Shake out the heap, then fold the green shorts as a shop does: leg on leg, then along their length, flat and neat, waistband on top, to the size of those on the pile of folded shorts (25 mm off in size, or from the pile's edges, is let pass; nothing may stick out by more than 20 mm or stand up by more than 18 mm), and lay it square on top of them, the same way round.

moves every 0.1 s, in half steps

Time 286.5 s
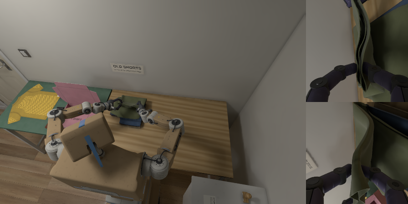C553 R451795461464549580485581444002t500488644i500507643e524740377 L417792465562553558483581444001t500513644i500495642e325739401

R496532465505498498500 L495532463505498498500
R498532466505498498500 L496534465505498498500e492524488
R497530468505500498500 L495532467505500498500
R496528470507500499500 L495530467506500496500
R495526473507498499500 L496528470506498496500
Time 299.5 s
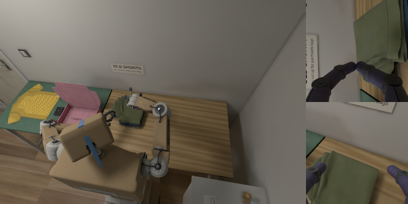C553 R447765466487559580599499517098t500442646i500557647e502705384 L407787439552543574488589456000t500506647i500492647e311749388

R523502517506512501500 L524444548495492511500t500491496i500513494e536416565
R523502517506512501500 L524448557494490513500t500487494i500518491e555410571
R523500517506512501500 L522454563492490512500t500485493i500520490
R521500516508512502500 L524462564492490512500t500493497i500511496
R520500514506510501500 L526466564492490514500t500498499i500504498
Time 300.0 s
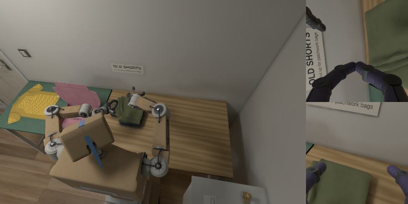C553 R453766472496554584600499506098t500442646i500557647e500708384 L413774456541550576484586452000t500504646i500493647e325731403

R520500514506510501500 L527472561492490512500
R518500513506508501500 L527478556493492510500t500498498e565468525
R516500509504506500500 L526484549494494508500
R512498508504506500500 L525486547496494509500
R511498505504506502500 L520490538497494507500
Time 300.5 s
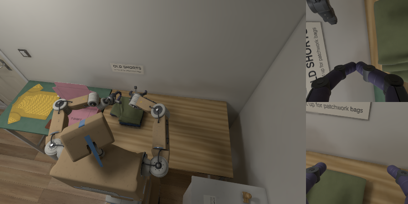C553 R457766476501551586600500499098t500442646i500557647e499710385 L419770471532557576480582446000t500506645i500492646e341723409

R509498504502506501500 L518490532498496505500t500498499
R509498504 L516492527498498504500i500504499
R505498502503502499500 L514492522501498503500
R504498500502502501500 L508494510
hold
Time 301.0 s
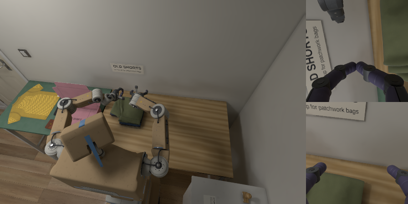C553 R458767478503550587600500496098t500442646i500557647e498711385 L423769478529558576479581445000t500506646i500493647e348722411

L500496496500500500500
hold
Li500503498
Rt500501500
Rt500514505i500494503
Rt500540508i500479508
